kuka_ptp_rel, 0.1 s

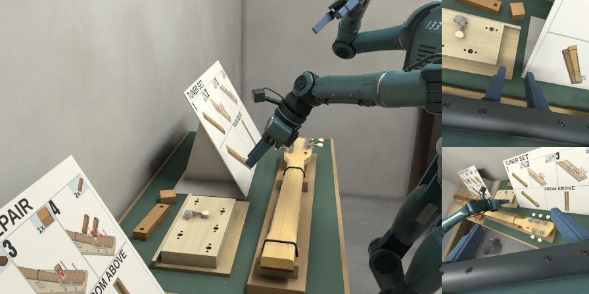R joints 69 40 -25 140 -102 89 66, 366 -74 395, 56 66 -50, 51 -75 -43, 110. L joints 92 67 -104 113 -124 55 57, 529 308 124, 59 -1 -81, -2 -100 0, 31. Torso joints 438. Base. Camera 418 1306 533, 17 -92 -35, -98 -18 -1

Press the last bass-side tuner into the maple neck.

L: PTP_REL {A1 -0.45, A2 -0.41, A3 0.38, A4 -5.12, A5 3.19, A6 -2.31, A7 -5.23}
